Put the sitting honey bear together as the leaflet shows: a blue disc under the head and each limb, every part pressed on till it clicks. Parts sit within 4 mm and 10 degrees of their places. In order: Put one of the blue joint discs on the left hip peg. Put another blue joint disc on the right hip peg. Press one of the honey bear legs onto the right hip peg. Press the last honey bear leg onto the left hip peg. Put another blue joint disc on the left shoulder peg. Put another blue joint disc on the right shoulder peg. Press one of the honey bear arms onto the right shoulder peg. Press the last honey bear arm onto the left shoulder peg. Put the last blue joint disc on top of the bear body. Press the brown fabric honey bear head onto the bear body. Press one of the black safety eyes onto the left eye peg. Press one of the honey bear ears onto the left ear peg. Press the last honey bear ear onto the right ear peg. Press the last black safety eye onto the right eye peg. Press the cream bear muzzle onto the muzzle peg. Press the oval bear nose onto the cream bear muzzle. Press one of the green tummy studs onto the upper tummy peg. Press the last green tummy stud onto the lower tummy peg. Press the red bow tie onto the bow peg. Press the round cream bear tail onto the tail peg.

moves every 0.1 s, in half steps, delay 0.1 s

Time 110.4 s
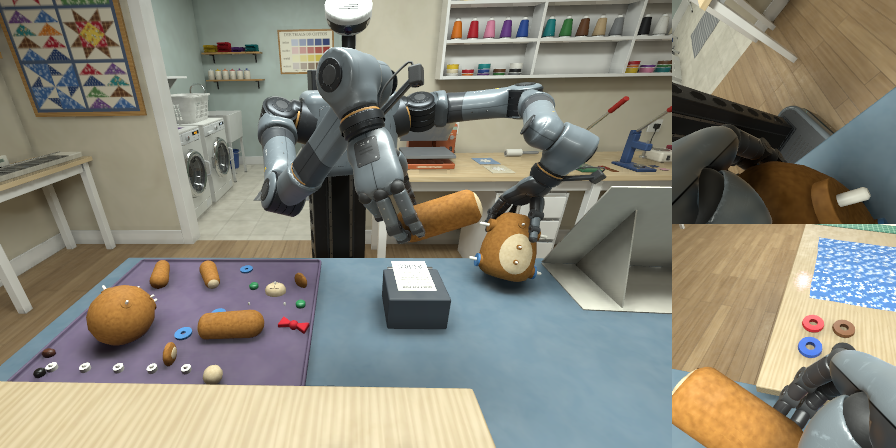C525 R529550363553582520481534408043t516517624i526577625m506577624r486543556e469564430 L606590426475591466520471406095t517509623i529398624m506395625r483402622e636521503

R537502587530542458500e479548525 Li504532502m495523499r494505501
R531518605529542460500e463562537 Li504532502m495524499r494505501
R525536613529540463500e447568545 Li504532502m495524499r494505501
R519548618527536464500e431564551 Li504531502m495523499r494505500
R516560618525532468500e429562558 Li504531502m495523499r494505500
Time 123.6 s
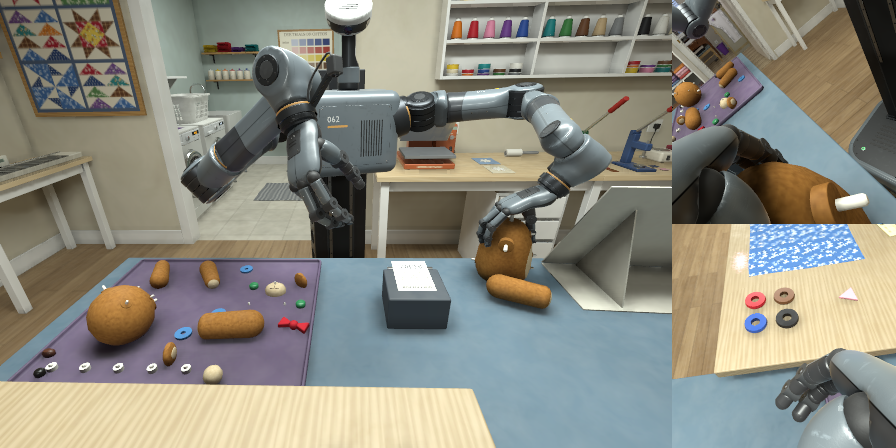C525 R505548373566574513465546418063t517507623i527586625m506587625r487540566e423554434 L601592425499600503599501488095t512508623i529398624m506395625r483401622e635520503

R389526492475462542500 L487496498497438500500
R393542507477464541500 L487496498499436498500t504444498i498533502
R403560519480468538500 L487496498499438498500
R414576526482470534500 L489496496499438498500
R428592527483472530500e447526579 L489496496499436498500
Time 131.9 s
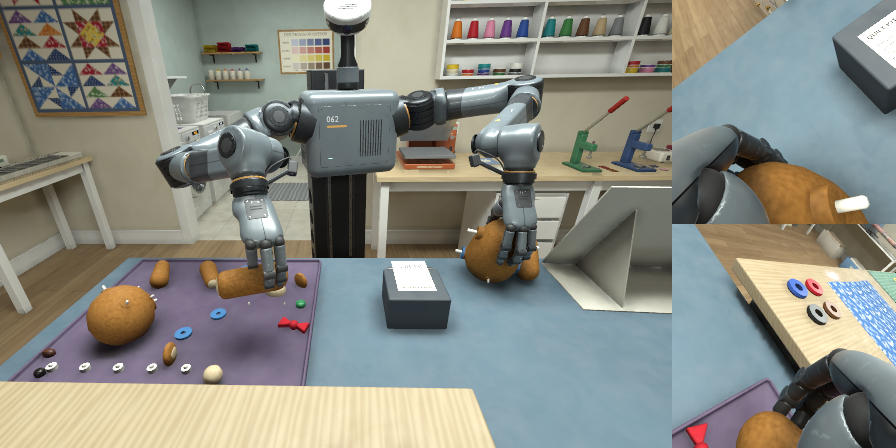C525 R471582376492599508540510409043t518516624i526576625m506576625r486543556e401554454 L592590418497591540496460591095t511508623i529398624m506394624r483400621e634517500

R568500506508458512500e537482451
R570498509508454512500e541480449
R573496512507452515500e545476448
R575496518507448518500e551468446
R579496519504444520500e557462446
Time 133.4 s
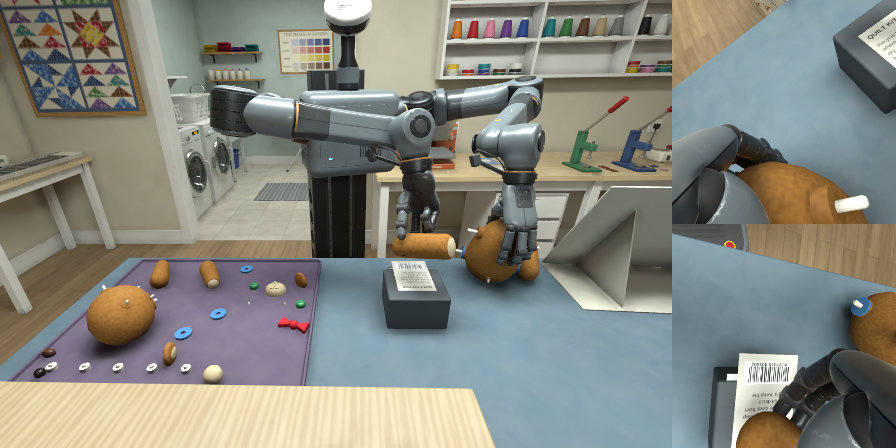C525 R540579401481564426550571549043t518516624i526576625m506576625r486543556e452515421 L592590418497591541496459591095t511508623i529398624m506394624r483400621e634517500

R545520587467402492500e501462510
R531522573477422488500e491488505
R521520561484438487500e482506500
R514520554487446488500e480516498
R509520550488452486500e476520497 Lt505447499m500522501r502511502
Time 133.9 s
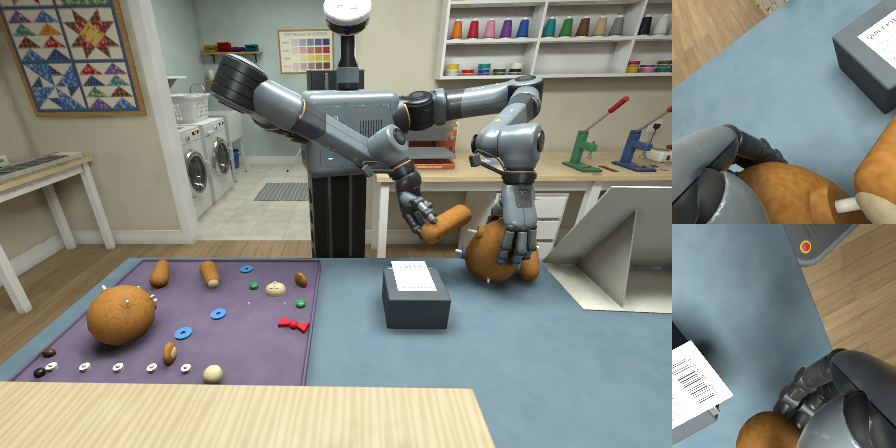C525 R554584423553539425509586551043t518516624i526576625m506576625r486543556e453506423 L592590418497591540496459591095t511508623i529398624m506394624r483400621e634517500

R503518544490458488500e473524496
R498518538494462490500e473528499
R497520534495466491500e472528498
R496518529495470491500e473528499 Lr501510501
R494516526495474491500e474526501
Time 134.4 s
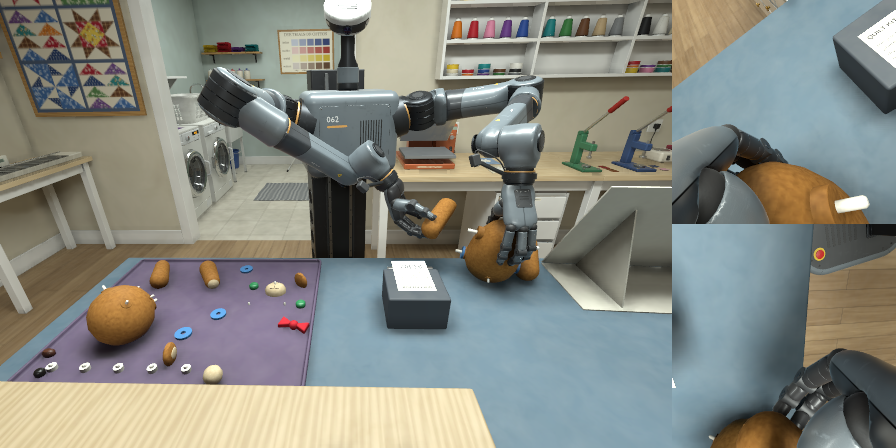C525 R556588436582526449499590544043t518516624i526576625m506576625r486543556e447512422 L592590418497591540496459591095t511508623i529398624m506394624r483400621e634517500

R493516522496476493500e476524502
R494512518499480493500e476520502
R495510515499486496500
R496508511499490496500
R500504506500494497500t505549480m500475491
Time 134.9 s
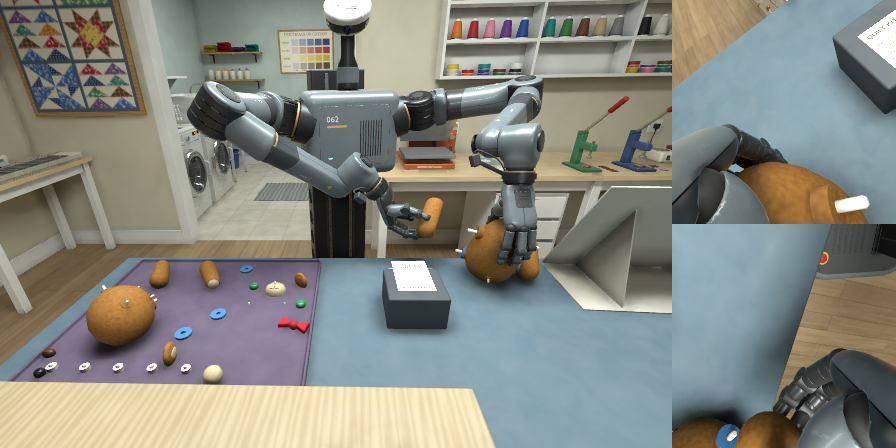C525 R555591443592519465497591541043t518516624i526576625m506576625r486543556e441518423 L592590418497591540496459591095t511508623i529398624m506394624r483400621e634517500

hold
hold
hold
R515518496
R529536491500498500500
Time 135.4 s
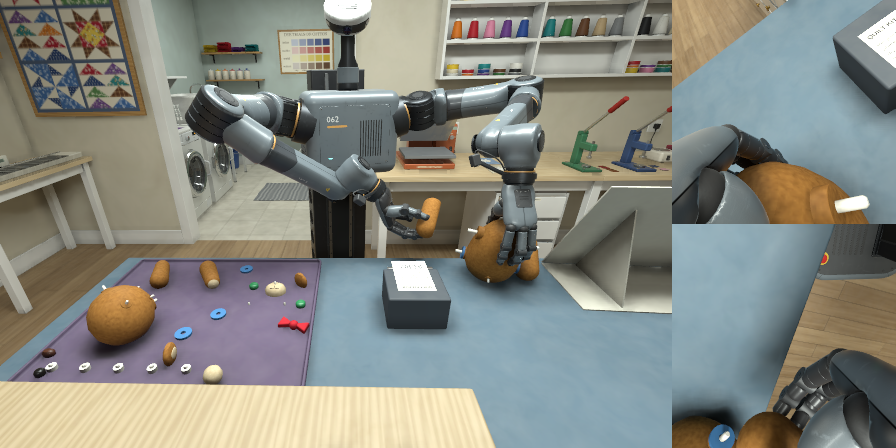C525 R554592444593517468497591541043t517516624i526576625m506576625r486543556e440519423 L592590418497591540496459591095t511508623i529398624m506394624r483400621e634517500

R533542490
R529536491
R516522494
hold
R500500500
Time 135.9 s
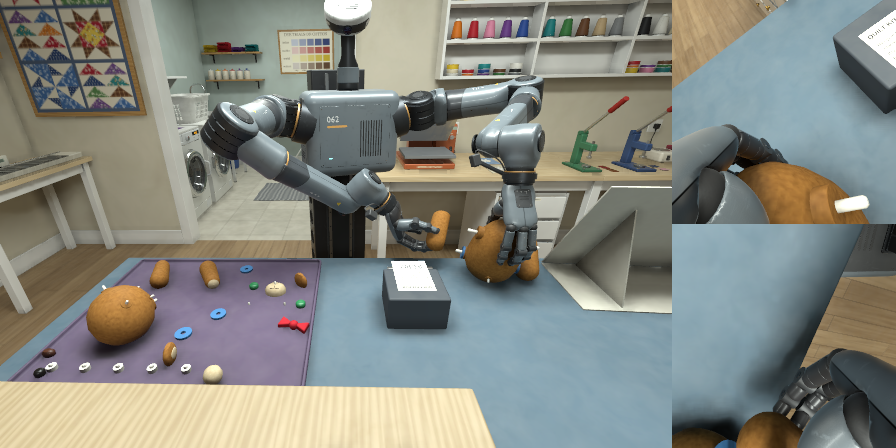C525 R561601442593517469497591541043t517516624i526576625m506576625r486543556e447528421 L592590418497591540496459591095t511508623i529398624m506394624r483400621e634517500

hold
L502516509
L502524509
L501532510
L501536510t507442498i498532502m500520500r500508501
R503502497501500502500 L502536512
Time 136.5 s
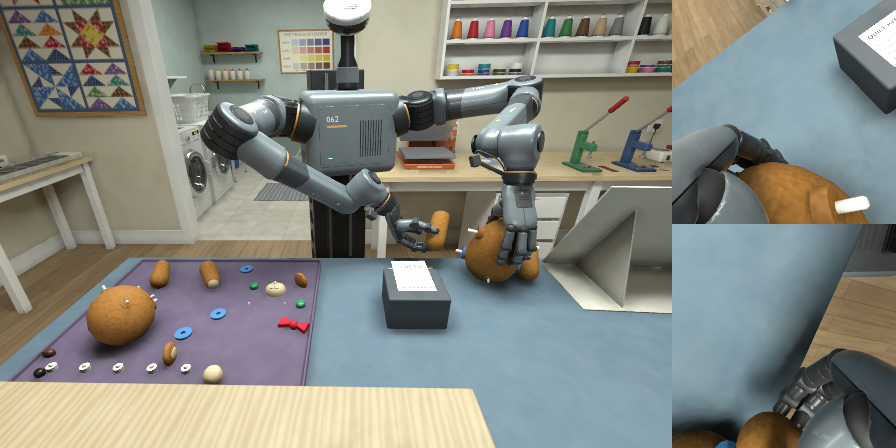C525 R561601442594517469497591541043t517516624i526576625m506576625r486543556e447527421 L592591418497592540496460592096t511509622i529399625m506395624r483401621e634518500

hold
hold
hold
hold
R510508487499502496500
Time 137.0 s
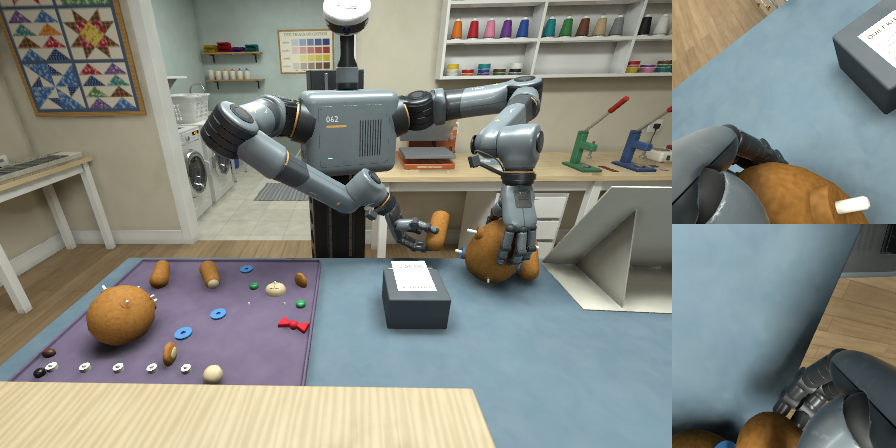C525 R561601442593518469496591541043t517516624i526576625m506576625r486543556e447527421 L592591418497592540496460591096t511509622i529399625m506395624r483401621e634518499

R519514479499502493500
R525516476499502493500
R524512479500502494500
R515506487
R508504494
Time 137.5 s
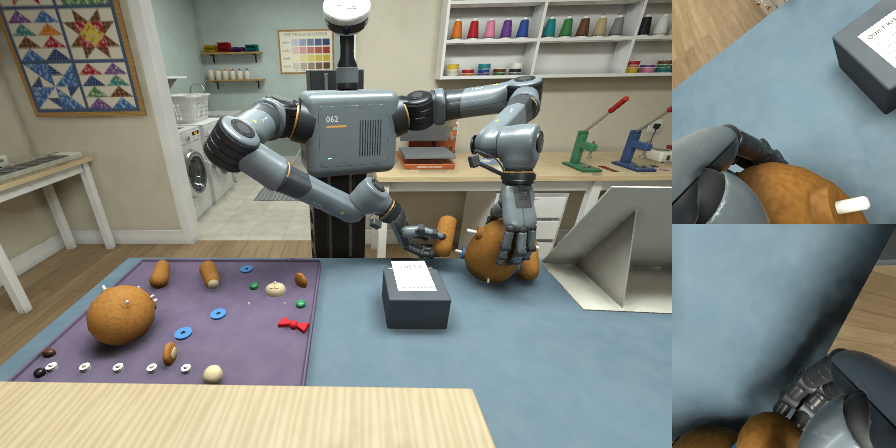C525 R565603438594512467502592540043t517516624i526576625m506576625r486543556e447534421 L592591418497591540496460591096t511509622i529399625m506395624r483401621e634518499

hold
hold
hold
L505534512
R505502496
R506502495
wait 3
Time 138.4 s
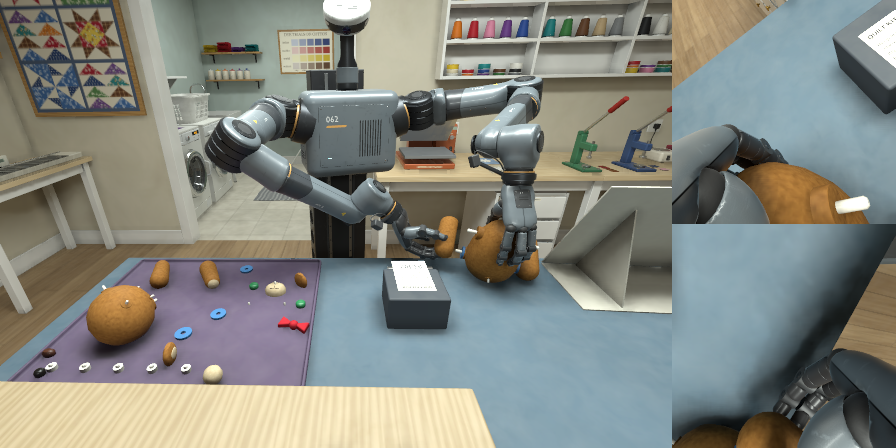C525 R566604437594512467502592540043t517516624i526576625m506576625r486543556e447535421 L592591418497591540496460591096t511509622i529399625m506395624r483401621e634518500

R505504496
R506504495
R509504495
R510504497
R509504498
R506504498500500500500
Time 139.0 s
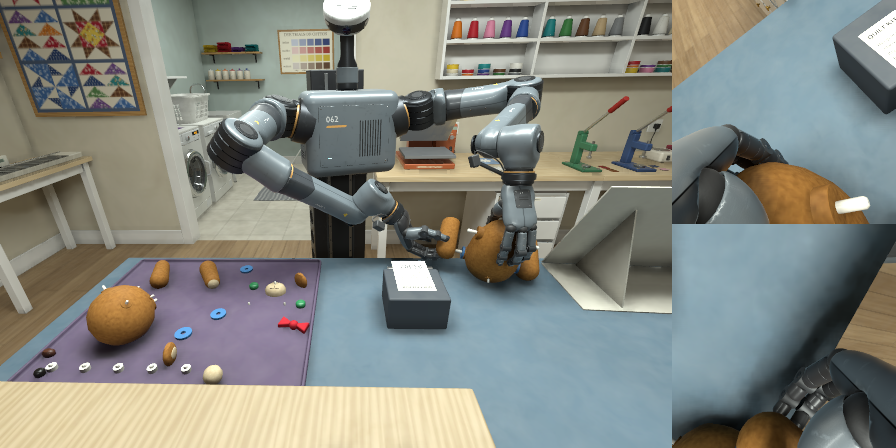C525 R567604437594512467502592540043t517516624i526576625m506576625r486543556e449535421 L592591418497591540496460591096t511509622i529399625m506395624r483401621e634518500

R506504498 L502534512
R507504496
R509504495
R509504495
R510504494
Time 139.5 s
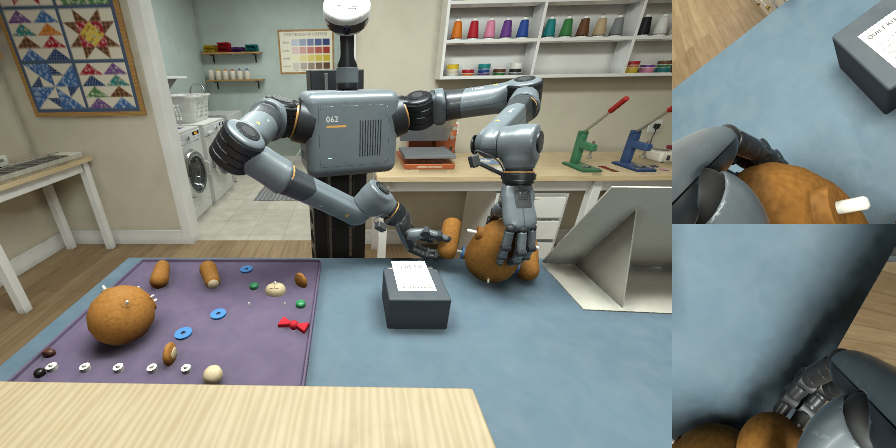C525 R568605437594512467502592540044t517516624i526576625m506576625r486543556e449536421 L592591418497591540496460591095t511509622i529399625m506395624r483401621e634518499

R512504495
R512502495
R510502494
R512504492
R513504494
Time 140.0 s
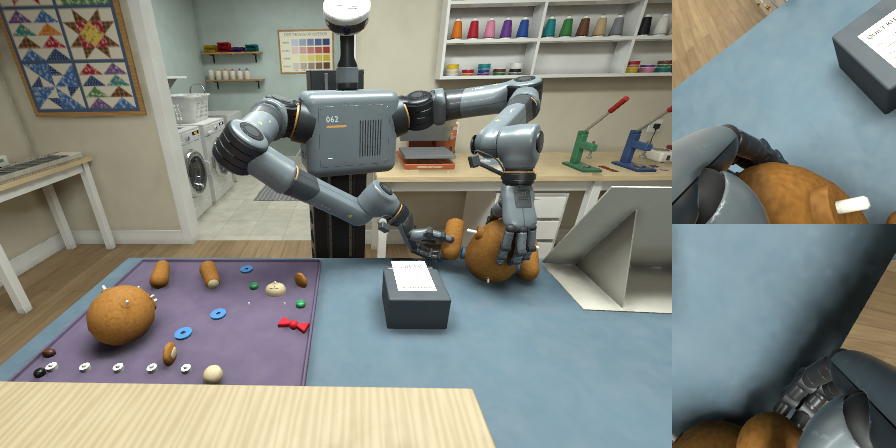C525 R570605436594512467502592540043t517516624i526576625m506576625r486543556e451536420 L592591418497591540496460591096t512509622i529399625m506395624r483401621e634518499

hold
R506502495
hold
hold
R506504495
R515504493
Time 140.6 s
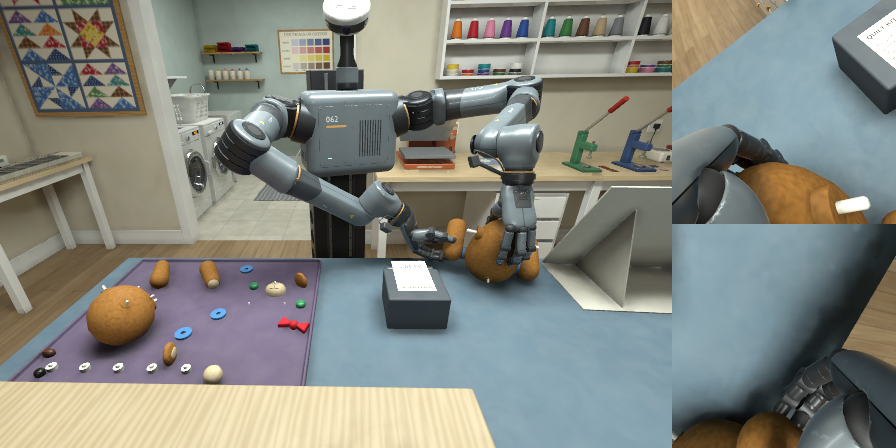C525 R571605436594512467502592540044t517516624i526576625m506576625r486543556e452536420 L591591418497592540496460591095t511509622i529399625m506395624r483401621e634518499

R521504490t507549479
R521506488
R522506486 L506534510
Rt506549480m500474490 L506536510
hold
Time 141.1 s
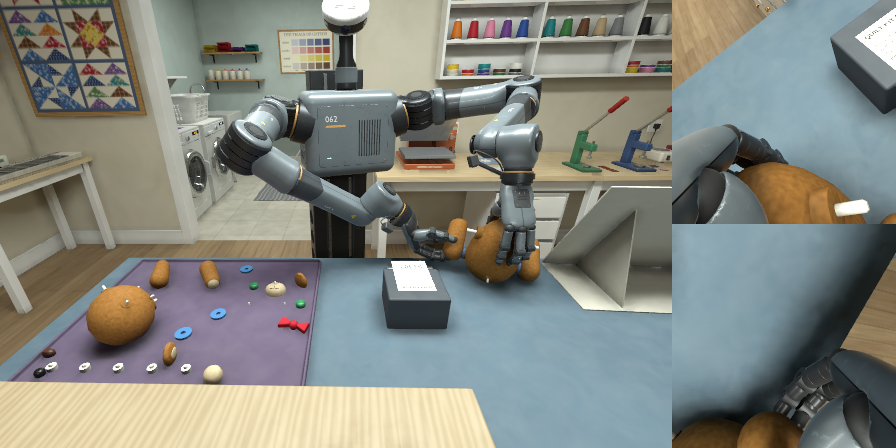C525 R572605437594512468502591540044t516516623i526576625m506576625r486543556e454536420 L591591418498592540497460592095t509509622i529399625m506395624r483400621e634518500

hold
R523506483
R525506484
R524506482
R524506482 L506538510
R523506481
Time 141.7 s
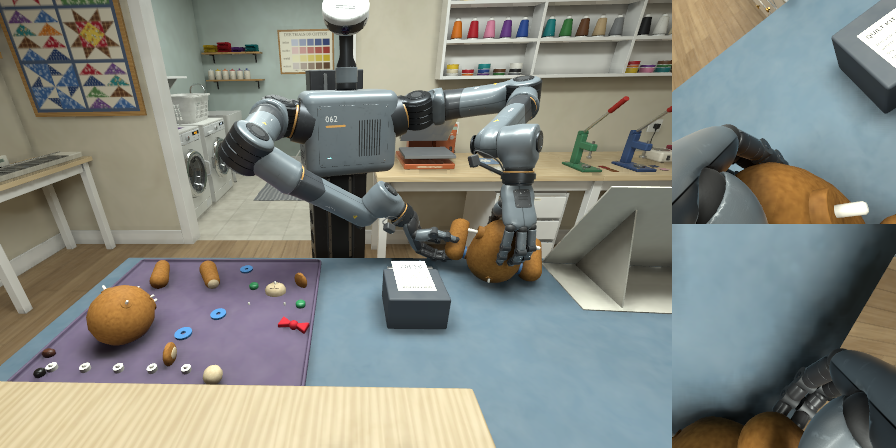C525 R573605437594512468502591541044t516515623i526576625m506576624r486543556e455536420 L592591418498592540497460592095t508509622i529399625m506394624r483400621e634518500

R523506481498500501500
L502538509
hold
R522506479 L503538510
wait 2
R507504489
R504504486
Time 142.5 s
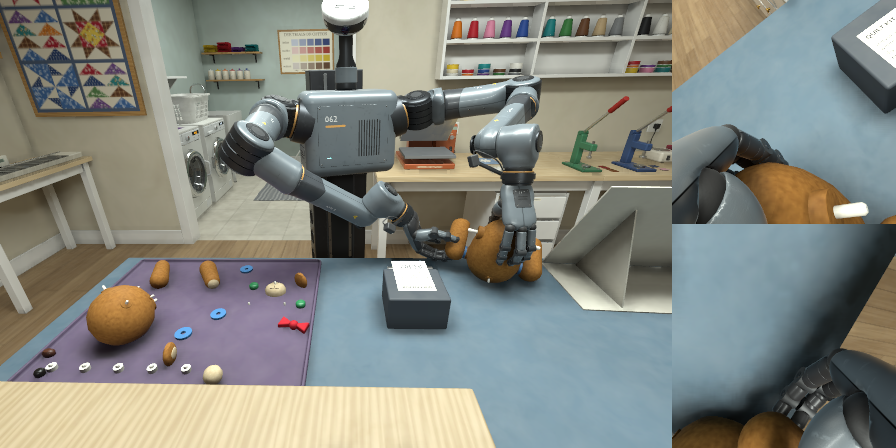C525 R573605437594512468502591541044t515516623i526576625m506576624r486543556e455536420 L592591418498592540497460592095t507508622i529399625m506394624r483399620e634518500

R504502489
R496502493
L502536512
hold
R499502496
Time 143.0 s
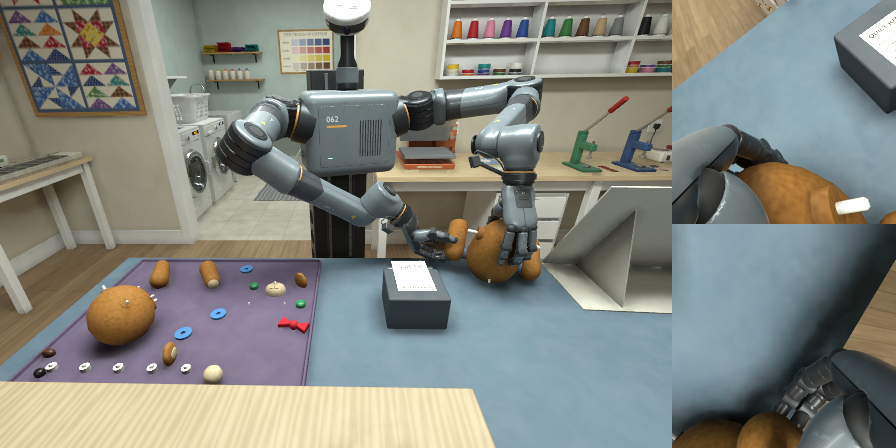C525 R572605436594512468502592540043t516516623i526576625m506576624r486543556e453536420 L592591418497592540496460591096t511509622i529399625m506395624r483401621e634518500

hold
hold
Rt504538489i498480496m500480494
R503502497t501514498i499493499m500493498
Rt500499500i500501500m500501500
Rt500499500i500501500
